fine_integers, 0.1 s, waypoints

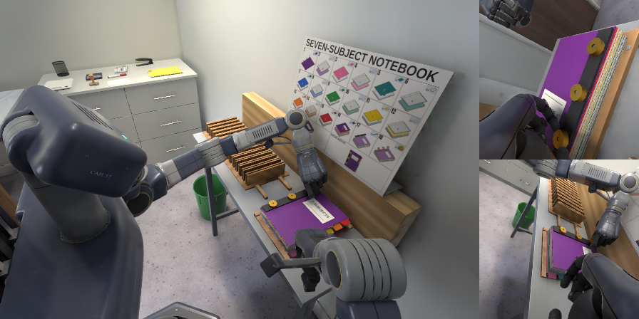R 369 -148 115, 0 0 -100, 46 89 0, 19, tips 17 24 106, 17 70 108, 6 44 74, -10 41 66, -21 39 60. L 598 66 48, 30 -16 -94, 47 88 0, 13, tips 17 -27 107, 19 -64 108, 6 -45 63, -10 -43 56, -22 -42 51. Base. Camera 133 -320 594, 37 71 -60, 88 -47 -1
36850,-14772,11462,7430,30493,-26,1855,1717,2358,10646,1726,7045,10765,628,4383,7392,-982,4058,6588,-2117,3871,5967,59757,6614,4767,6789,27194,-1182,1275,1730,-2689,10714,1925,-6409,10786,619,-4519,6259,-991,-4332,5558,-2190,-4193,5104,0,0,0

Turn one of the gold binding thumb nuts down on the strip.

36825,-14715,11477,7428,30490,-41,1837,1716,2366,10645,1724,7050,10761,629,4383,7403,-984,4062,6587,-2091,3865,5971,59851,6791,4567,1713,27912,-223,2093,1676,-2180,10674,1778,-7201,10781,619,-4369,6759,-991,-4182,5858,-2141,-4043,5354,-34,-1,1
